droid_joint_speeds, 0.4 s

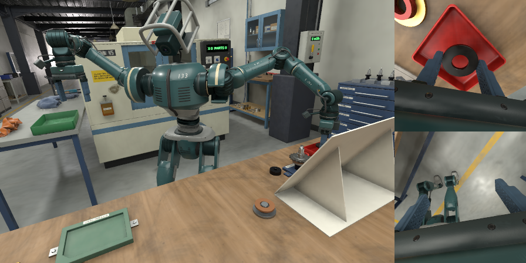R joints -17 132 36 106 -49 89 -145, 382 -292 322, 0 0 -100, 0 -100 0, 110. L joints 60 131 -100 94 -70 58 26, 48 672 50, -1 0 -100, -95 32 1, 57. Torso joints 405. Base. Camera 992 395 456, -89 -29 -36, -29 96 -6

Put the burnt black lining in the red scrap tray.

[0.00, 0.00, 0.00, 0.00, 0.00, 0.00, 0.00, 0.00, 0.04, -0.12, -0.20, -0.05, -0.01, -0.18, 0.01, 0.60, 0.000, 0.000, 0.000, 0.000]
